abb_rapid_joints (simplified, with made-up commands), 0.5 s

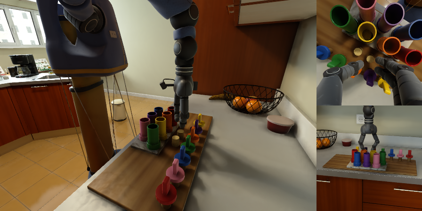R joints -46 123 16 112 -50 8 36, 624 -551 99, -1 -1 -100, -12 99 -1, 30, tips 0 -27 177, 15 26 178, -15 26 178. Torso joints 845. Base. Camera 617 -1074 365, -15 92 -37, 99 15 -2
MoveAbsJ [-46.3,123.2,15.9,112.3,-50.4,7.9,36.3], v10, fine, tool0;
g_MoveTo 29.7;
Set_thumb [0.0,-26.6,176.6];
Set_index [15.2,25.5,178.1];
Set_middle [-15.2,25.6,178.5];
Set_torso [845.3];
Set_base [0.0,0.0,0.0];

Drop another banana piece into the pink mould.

MoveAbsJ [-48.6,123.3,15.9,111.8,-48.2,6.3,33.8], v50, fine, tool0;
g_MoveTo 30.1;
Set_thumb [0.0,-26.7,176.6];
Set_index [15.2,25.1,178.1];
Set_middle [-15.2,25.8,178.4];
Set_base [-0.1,-0.1,0.0];
